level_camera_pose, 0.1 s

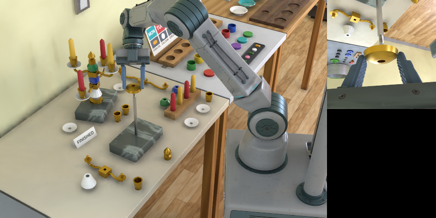R -106 898 1327, 1 75 -66, 100 0 2, 49. Base. Camera 1153, 0 60 80, 100 1 0
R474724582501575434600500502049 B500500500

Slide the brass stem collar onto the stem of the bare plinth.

R474725582501575434600500502041
